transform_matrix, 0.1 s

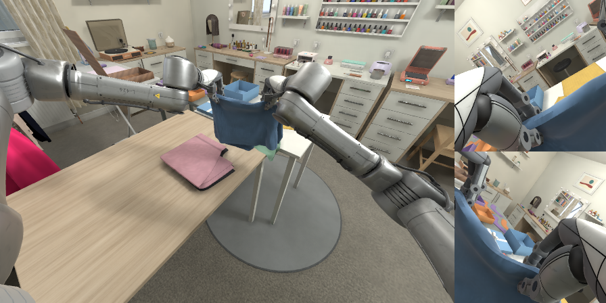R 754 -26 1067, 41 14 -90, 85 30 44, 4, tips 17 40 134, 25 60 136, 7 61 135, -11 55 131. L 782 155 1067, 42 -12 -90, -86 26 -43, 4, tips 16 -36 135, 29 -55 136, 7 -58 135, -11 -56 131. Base. Camera 141 15 1353, 75 13 -65, 16 -99 0
right matrix: -0.329 0.850 0.410 0.754 0.944 0.296 0.144 -0.026 0.001 0.435 -0.900 1.067; gripper: 0.004; thumb: 0.017 0.040 0.134; index: 0.025 0.060 0.136; middle: 0.007 0.061 0.135; ring: -0.011 0.055 0.131
left matrix: -0.288 -0.862 0.416 0.782 -0.958 0.260 -0.125 0.155 -0.001 -0.434 -0.901 1.067; gripper: 0.004; thumb: 0.016 -0.036 0.135; index: 0.029 -0.055 0.136; middle: 0.007 -0.058 0.135; ring: -0.011 -0.056 0.131
base: 0.000 0.000 0.000

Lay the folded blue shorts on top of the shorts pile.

right matrix: -0.279 0.861 0.424 0.760 0.960 0.251 0.123 -0.010 -0.001 0.442 -0.897 1.066; gripper: 0.000; thumb: 0.020 0.067 0.123; index: 0.022 0.042 0.129; middle: 0.006 0.055 0.131; ring: -0.012 0.053 0.131
left matrix: -0.338 -0.848 0.408 0.797 -0.941 0.304 -0.147 0.170 0.000 -0.434 -0.901 1.066; gripper: 0.000; thumb: 0.019 -0.065 0.124; index: 0.021 -0.039 0.129; middle: 0.006 -0.050 0.131; ring: -0.012 -0.052 0.130
